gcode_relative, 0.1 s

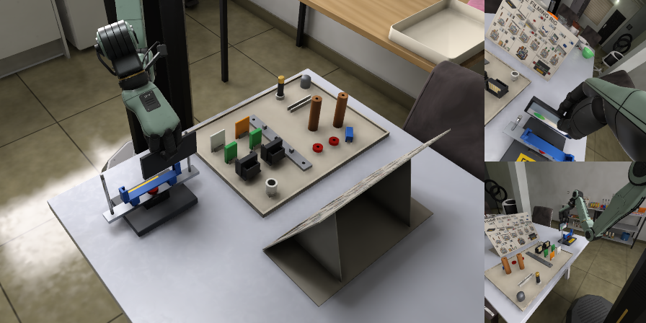R 614 121 974, -5 -4 -100, 81 59 -6, 3, tips 20 45 148, 32 66 150, 9 67 149, -14 51 67. Base. Camera 1455 265 1778, -70 3 -71, 4 100 1

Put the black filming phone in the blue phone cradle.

G91 G1 X-0.9 Y-15.7 Z-5.7 A0.0 B0.0 C0.0 S0.0
